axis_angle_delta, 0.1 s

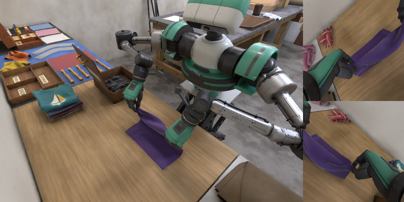R 408 -106 110, -8 8 -99, 99 15 -7, 0, tips 12 47 121, 17 54 124, 7 45 63, -10 43 56, -22 42 51. L 399 129 99, -30 -9 -95, -94 18 28, 0, tips 16 -45 121, 17 -56 124, 7 -45 63, -10 -43 56, -22 -42 51. Base. Camera 749 384 641, -51 -59 -63, -75 66 0

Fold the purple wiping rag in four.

right position: 1.9 -0.1 -0.8; rotation: -0.04 -1.00 0.00 6.8; gripper: 0.0; thumb: 0.9 3.3 -2.2; index: 0.8 -3.7 -2.6; middle: 0.0 0.0 0.0; ring: 0.0 0.0 0.0; little: 0.0 0.0 0.0
left position: 1.6 0.0 -0.6; rotation: 0.19 0.98 -0.02 1.5; thumb: 0.6 -3.4 -2.3; index: 0.8 3.7 -2.5; middle: 0.0 0.0 0.0; ring: 0.0 0.0 0.0; little: 0.0 0.0 0.0
base: 0.0 0.0 0.0
